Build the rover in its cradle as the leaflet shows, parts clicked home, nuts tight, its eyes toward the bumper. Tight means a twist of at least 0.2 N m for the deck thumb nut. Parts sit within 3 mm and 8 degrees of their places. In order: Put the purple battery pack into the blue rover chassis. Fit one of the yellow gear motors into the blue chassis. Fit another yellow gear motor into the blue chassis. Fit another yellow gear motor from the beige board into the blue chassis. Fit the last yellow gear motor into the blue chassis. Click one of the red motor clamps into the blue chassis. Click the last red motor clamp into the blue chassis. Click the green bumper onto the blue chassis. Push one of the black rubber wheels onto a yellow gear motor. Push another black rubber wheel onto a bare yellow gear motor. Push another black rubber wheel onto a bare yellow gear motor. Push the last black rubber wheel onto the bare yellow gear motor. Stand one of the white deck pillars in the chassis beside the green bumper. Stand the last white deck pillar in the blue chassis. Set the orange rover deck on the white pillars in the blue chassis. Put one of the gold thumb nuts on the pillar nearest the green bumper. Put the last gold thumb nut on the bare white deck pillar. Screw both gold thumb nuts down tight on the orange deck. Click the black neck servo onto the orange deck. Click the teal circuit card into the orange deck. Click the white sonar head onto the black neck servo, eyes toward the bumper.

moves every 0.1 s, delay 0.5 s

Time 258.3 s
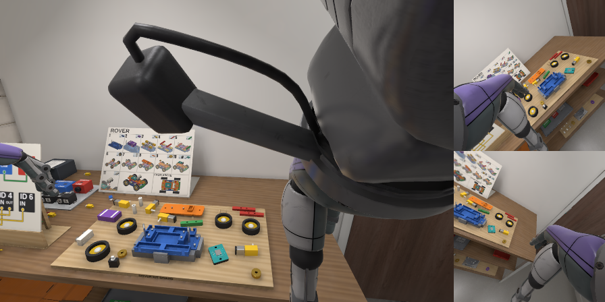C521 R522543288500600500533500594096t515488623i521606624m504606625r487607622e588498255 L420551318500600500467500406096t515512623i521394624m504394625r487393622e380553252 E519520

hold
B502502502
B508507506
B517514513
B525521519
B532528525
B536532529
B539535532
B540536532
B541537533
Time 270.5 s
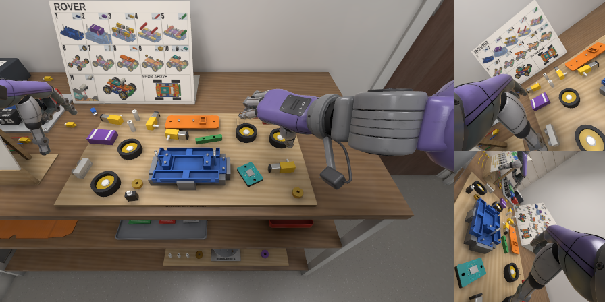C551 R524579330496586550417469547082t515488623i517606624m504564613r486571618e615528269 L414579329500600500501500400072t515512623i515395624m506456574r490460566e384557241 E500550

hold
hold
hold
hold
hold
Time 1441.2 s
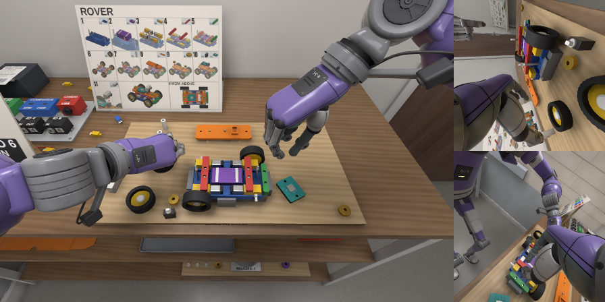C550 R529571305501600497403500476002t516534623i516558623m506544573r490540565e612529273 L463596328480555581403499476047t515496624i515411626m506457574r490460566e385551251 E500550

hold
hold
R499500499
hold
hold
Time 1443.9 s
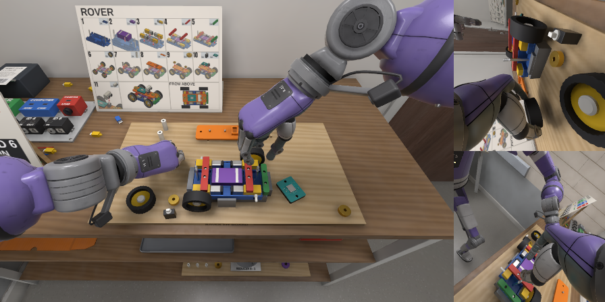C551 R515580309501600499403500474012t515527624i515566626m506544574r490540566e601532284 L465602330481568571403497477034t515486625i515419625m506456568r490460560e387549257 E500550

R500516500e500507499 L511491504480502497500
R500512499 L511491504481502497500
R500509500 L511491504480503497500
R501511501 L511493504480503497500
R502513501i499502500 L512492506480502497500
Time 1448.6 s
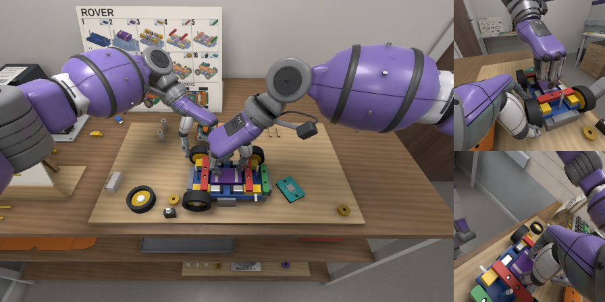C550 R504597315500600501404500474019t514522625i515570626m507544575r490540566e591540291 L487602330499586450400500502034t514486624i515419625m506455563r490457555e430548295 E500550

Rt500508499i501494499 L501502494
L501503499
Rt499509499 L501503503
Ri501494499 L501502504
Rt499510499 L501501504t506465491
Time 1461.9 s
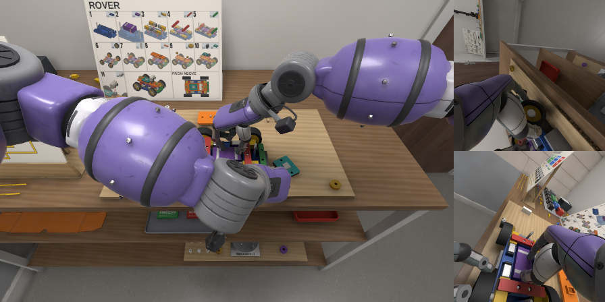C550 R505596330500600501403500526013t515527625i515566625m507544575r490540566e592536290 L519601312481568571403474499034t515486625i515419626m507455563r490457556e438537299 E500550

L499500513
Rt500503499i499507501 L499501515500500500500
R502514499i498509501 L498501517
Rt500500501i499509502 L498501517t500465491
Rt500498501
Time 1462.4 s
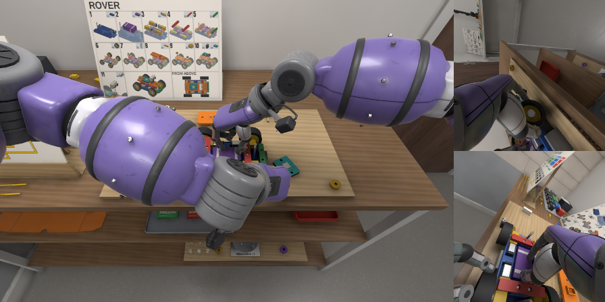C550 R505596331500600501403500525012t515527624i515565625m507544575r490540566e592537291 L519601313481568570403474499034t515486625i515419626m507455563r490457556e437536299 E500550

Ri499509502 L498501512
Rt500496501 L497502507
Rt500495502 L498502503
Rt500494502i499510502 L498502501
Rt499493502 L498501501t500465491
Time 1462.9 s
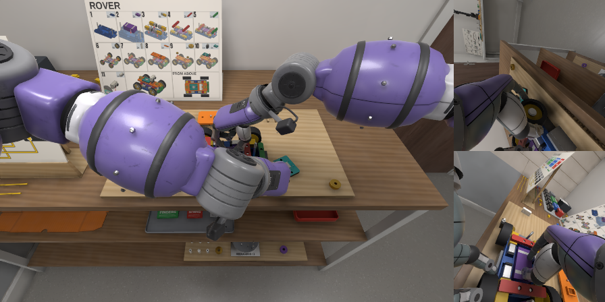C550 R505597331499600501403498525007t515532623i515565625m507544575r490540566e592537291 L520601315482569570403474500034t519486625i516419626m507455563r490457556e437536300 E500550

Rt499492502
Rt499491502i498511502 L499501502
Rt499490502
hold
R502510499499500499500t499489502 Lt501482497i502518497
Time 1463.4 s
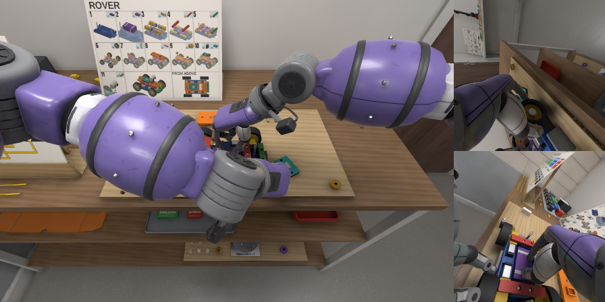C550 R505596331499600501403499525007t516532623i515565625m507544575r490540566e592537290 L519601314481569570403474500034t517486625i515419625m507455563r490457556e437537299 E500550

R501504499500500500500t499488502 Lt501500500i500501500
R500500500t499488502i499510502 L500500501t500501500i500499500
Lt500502500i500499500
Ri501497500 Lt500502500i500499500
Rt500498500i501492498 Lt500502500i500498500
R501500499t500500499i501491498 Lt499509500i500492500m500501504r500501504
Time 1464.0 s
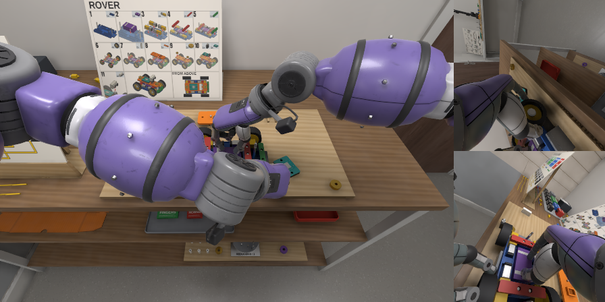C550 R505596330499600501403498525014t515527625i514570626m507544575r490540566e593537290 L519601314481568570403474499035t518487625i515418625m507455563r490457556e437537299 E500550

R501498500t500501500 Lt498507500m500502507r500503506
R500492500t500504499 Li500496500m500501509r500503507
R500483500t501506499 L500500499t498501500i500502500r500501506
R507476498499502500500e506485497 L500499499m500499504r500500504
R519473495498505501500e517483489 L500499498t499499500m500500503
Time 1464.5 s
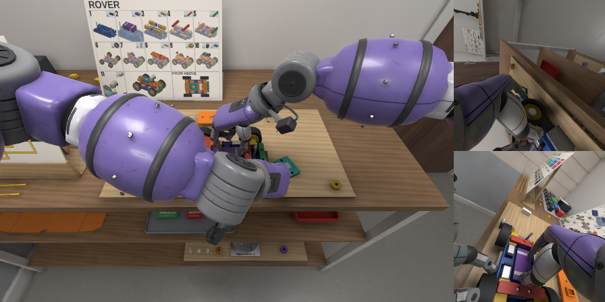C550 R505596330499600501403499525021t514521625i515569626m507544575r490540566e593537290 L519601314481568570403474499042t517491625i515413625m507456564r490457556e437537299 E500550

R533477492497508501500 L501494495r500500502
R545484489497510502500t500501500 L503486490r500500501e504489502
R550493488496511502500 L501477491500498499500e501484502
R552499488496512502500 L495470498499495498500e496482499
R552505488496512501500 L486467510497491496500e484479495
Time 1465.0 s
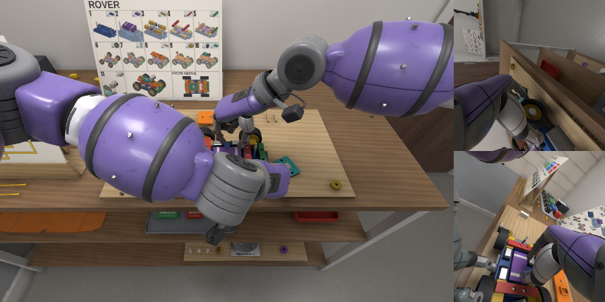C551 R508587329499600500404499528014t515526624i515567625m507544575r490540566e596532288 L519601313481568570403474499047t515496625i515411625m507457573r490460565e437536299 E500550

R553508487495512501500 L478466523496486494500
R551510487495512502500 L472470532496484493500t500496500i500505500
R552511488496512502500 L468475538496483493500t500490500i500511500
R549513488496512501500 L468484538496483493500t500490500i500511500
R550516488496512501500 L466492541496482493500t500490500i500511500
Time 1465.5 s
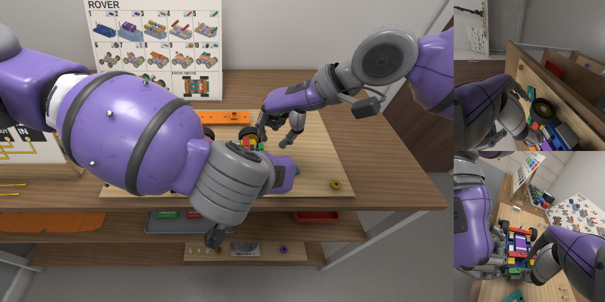C551 R534583323495600495412498547013t515527624i515567625m507544575r490540566e615531269 L517589312479570568403477493046t515495625i515411625m507457574r490460566e435529298 E500550

R541519490497510501500 L465500541496483493500t500491500i500512500e476502488
R528521493497507501500 L463505542496483493500t500492500i500505500e480504489
R514516497 L463507542497483493500t500491500i500506500e485506491
R506508499 L463508543497483493500t501497499i501506499
L462509543496483493500t501487497i502518496m500500498r500500498
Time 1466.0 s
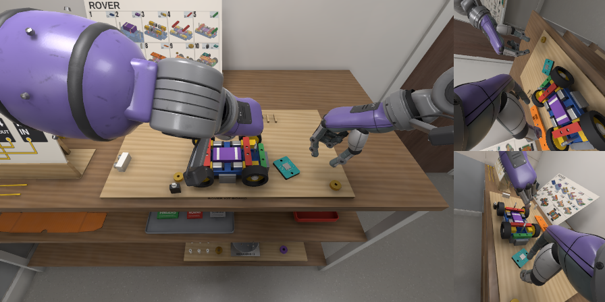C550 R557589317490599490423499564013t515527624i515567625m507544575r490540566e625533251 L503578328471578556406487468032t515487625i515422626m507457574r490460566e421524293 E500550

L462511542496483493500t500497500i500502500m500499500r500500501
L463512542497483493500t501490498i501508498m500500499r500500499
L465514541497483493500t500503501i499492502m500500501r500500501
L465517540497483493500e506508504
L466521539496484493500
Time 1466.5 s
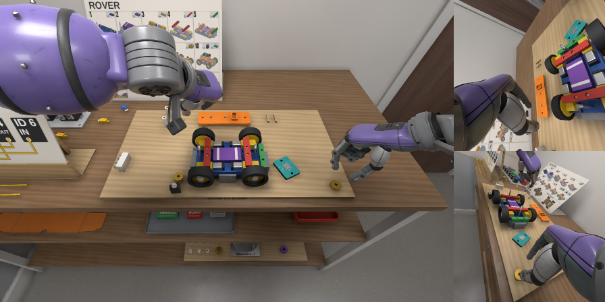C551 R568596314488598487428500570013t515527624i515567625m507544575r490540566e628534242 L481582351466586538421496439013t515474624i516436625m507457574r490460566e411528287 E500550

L472522532497486494500
L481523522499490496500
L490517512500495498500
L497509505
L500502501
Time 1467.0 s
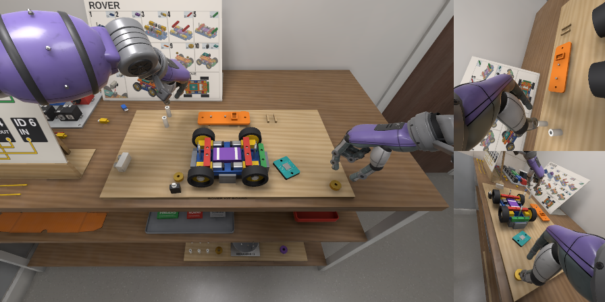C550 R568596314488598488428500570013t515527624i515567625m507544575r490540566e628534242 L462590372468592521443499418012t515472624i515434625m507457574r490460566e413533289 E500550

hold
hold
hold
hold
L501499499
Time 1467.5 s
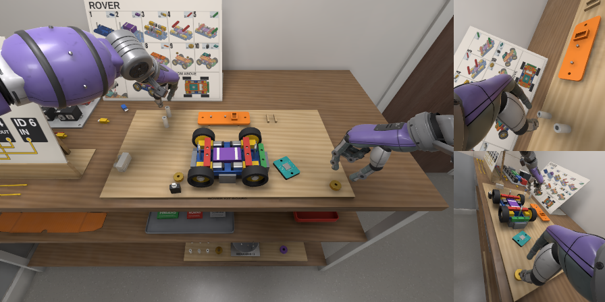C551 R568596314488598488428500570013t515527624i515567625m507544575r490540566e628534242 L457597378470594517451500413013t515473624i515434625m507457574r490460566e416537290 E500550

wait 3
L500507500
L500514500t500498500i500503500
L501518500t500495500i500505500
L500515500i500505500
L500509500t500496500i501506500
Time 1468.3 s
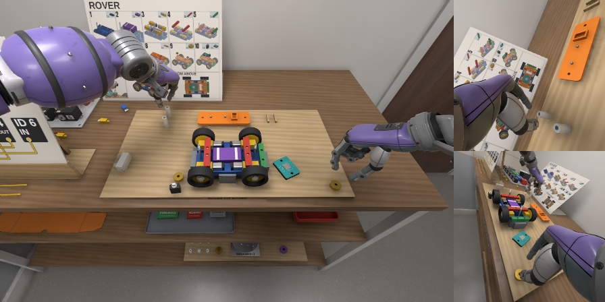C551 R568596314488598487428500570013t515527624i515567625m507544575r490540566e628534242 L457597378470594517451500413013t515473624i515434625m507457574r490460566e415537290 E500550

Lt500497500i501505500
Lt500497500i501506500
Lt500496500i500502500
Lt500498499i500504498
Lt500494498i501508497m500500497r500500497
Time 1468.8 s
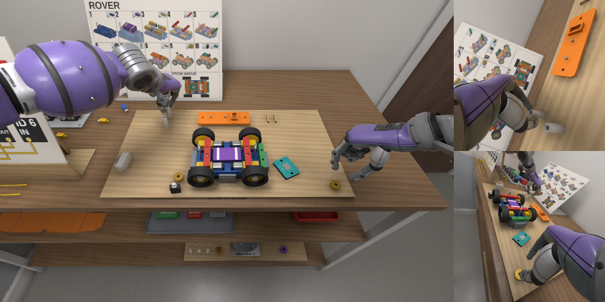C551 R568596314488598487428500570013t515527624i515567625m507544575r490540566e628534242 L457604378470594517451500413005t515468624i516439626m507457574r490460566e417541290 E500550

hold
Rt500496501i500505501m499500503 Lt501493498m500500497r500500497
Rt499484502i501516502m499503520 Lt501493498m500500497r500500497
Rt500472501i504529501m497524542 Lm500500497r500500497
Rt500468499i505531498m499548546 Lm500500497
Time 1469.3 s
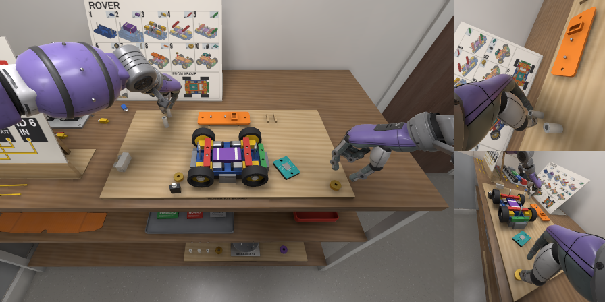C551 R568596314488598488428500570013t515527624i515567625m507544575r490540566e628534242 L457604378470594517451500413003t515467624i516442625m507457574r490460565e417541290 E500550

Rt501474497i506523497m499557529 Lm500500497r500499497
Ri505512497m503540510
Rm502521500 Lm500500497
Lm500499498r500499499
hold
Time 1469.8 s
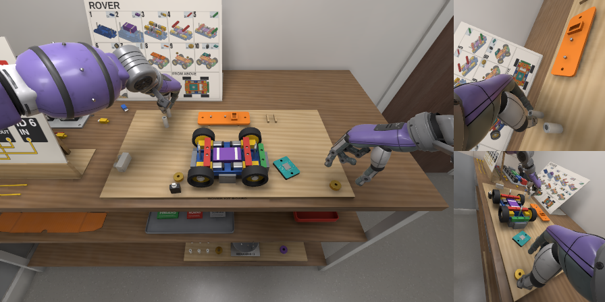C551 R568596314488598487428500570062t515502626i518594627m504564616r490540566e628534242 L457604378470594517451500413002t515466624i516443625m507456569r490460560e417541290 E500550

hold
hold
hold
Rt500503501i500498501m500499500 L500498499
Rt499511502i500489502m500494500 L501489499
Rt499516501i500484501m500488500 L504479497500499500500
